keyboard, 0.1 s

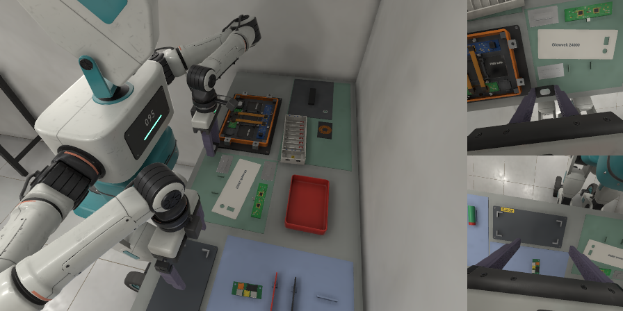R -137 612 255, 1 100 0, 25 0 97, 128. L -110 664 634, 0 100 1, -25 1 -97, 49. Base. Camera 1519, -5 75 66, 100 6 0

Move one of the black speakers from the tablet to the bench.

L> a3 f10 s7 x10
